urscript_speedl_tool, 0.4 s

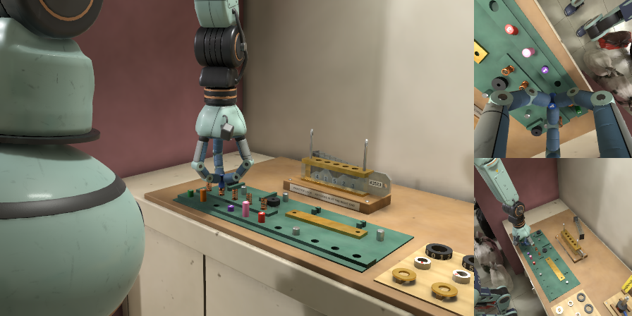R -29 286 887, 0 100 -1, -93 1 36, 7, tips 0 -13 132, 10 5 132, -10 5 132. Base. Camera 341, 0 26 97, 100 -1 0

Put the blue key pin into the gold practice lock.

speedl(in_tool([-0.127, -0.112, -0.140, 0.00, -0.01, 0.31]), a=5)
rq_move(255)
set_thumb([0.000, 0.000, 0.000])
set_index([0.000, 0.000, 0.000])
set_middle([0.000, 0.000, 0.000])
set_base([0.000, 0.000, 0.000])
